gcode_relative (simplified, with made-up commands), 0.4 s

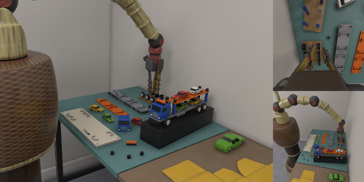R 802 -73 80, 1 0 -100, -98 21 -1, 26. Base. Camera -354 -944 573, 72 62 -33, 66 -75 4

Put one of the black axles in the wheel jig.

G91 G1 X-0.4 Y-1.5 Z-33.7 A0.0 B0.7 C0.0 S25.6
